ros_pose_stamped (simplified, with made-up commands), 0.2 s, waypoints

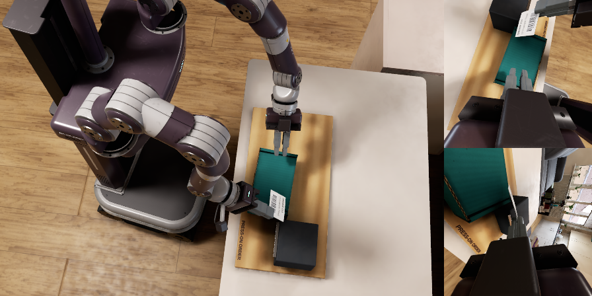R 490 -213 138, 82 5 -57, 56 16 82, 0. L 475 -28 145, 17 -64 -75, -97 -26 1, 12. Base. Camera 486 -623 1521, -12 37 -92, 95 30 0
right_pose: {position: {x: 0.4904, y: -0.2129, z: 0.1384}, orientation: {x: 0.566, y: 0.682, z: 0.316, w: 0.340}}
right_gripper: {position: 0.0000}
left_pose: {position: {x: 0.4749, y: -0.0279, z: 0.1450}, orientation: {x: 0.743, y: -0.567, z: 0.280, w: 0.219}}
left_gripper: {position: 0.0120}
base: {forward: 0.0000, left: 0.0000, turn_left: 0.000}

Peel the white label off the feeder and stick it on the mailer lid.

right_pose: {position: {x: 0.4643, y: -0.1390, z: 0.1225}, orientation: {x: 0.583, y: 0.668, z: 0.331, w: 0.322}}
left_pose: {position: {x: 0.4751, y: -0.0282, z: 0.1450}, orientation: {x: 0.743, y: -0.567, z: 0.280, w: 0.218}}
left_gripper: {position: 0.0129}
base: {forward: -0.0002, left: -0.0002, turn_left: 0.000}
